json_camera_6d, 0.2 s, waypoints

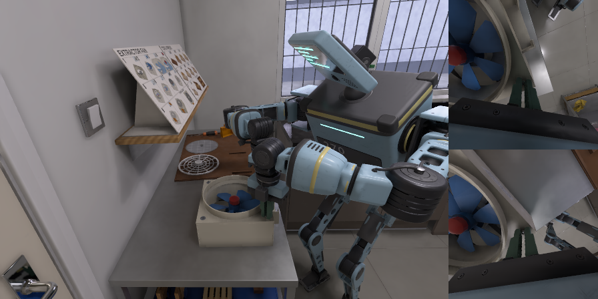R 138 112 882, 6 90 43, 50 -40 77, 8. L 132 197 701, 6 90 43, 78 22 -58, 8. Base. Camera 606, -6 -90 -43
{"right": {"position": [0.138, 0.112, 0.882], "rotation": [-0.865, -0.170, 0.472, 0.499, -0.396, 0.771], "gripper": 0.008}, "left": {"position": [0.132, 0.197, 0.701], "rotation": [0.619, -0.370, 0.693, 0.783, 0.225, -0.580], "gripper": 0.008}, "base": [0.000, 0.000, 0.000]}

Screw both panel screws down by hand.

{"right": {"position": [0.137, 0.113, 0.883], "rotation": [-0.623, -0.304, 0.721, 0.781, -0.306, 0.545], "gripper": 0.000}, "left": {"position": [0.132, 0.198, 0.701], "rotation": [0.617, -0.371, 0.694, 0.785, 0.222, -0.579], "gripper": 0.000}, "base": [0.000, 0.000, 0.000]}
